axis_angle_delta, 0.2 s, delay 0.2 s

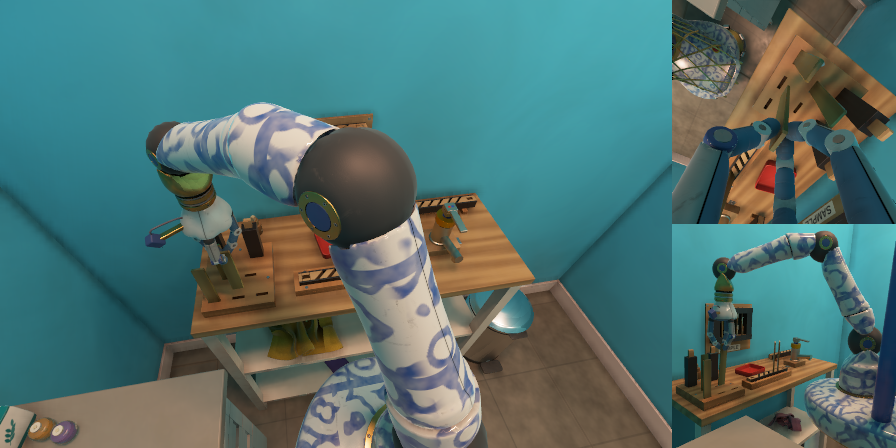R 437 295 197, 0 0 -100, 100 5 0, 3, tips 0 -13 147, 6 5 145, -6 5 145. Base. Camera 18 137 708, 66 -12 -74, -18 -98 0

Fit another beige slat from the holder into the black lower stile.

position: 0.5 -6.5 1.0; rotation: -0.05 0.10 0.99 14.1; gripper: 0.0; thumb: 0.0 0.7 -0.3; index: -0.5 -0.4 -0.4; middle: 0.6 -0.5 -0.4
base: 0.0 0.0 0.0
